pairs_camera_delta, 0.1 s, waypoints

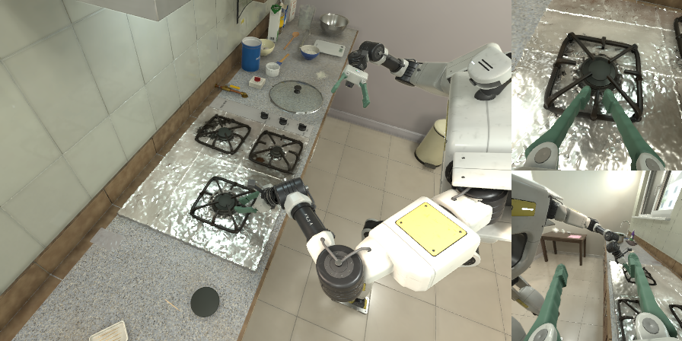R 372 -291 1132, -31 76 -57, -91 -41 -5, 124. L -57 136 1126, -67 26 69, 37 -69 62, 26. Camera 991, 7 -64 -76

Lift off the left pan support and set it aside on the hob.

R: position x=+0 y=+0 z=+0 | L: position x=+0 y=+0 z=+2 rotation rx=+0.7 ry=+0.0 rz=-0.3 grip=-26
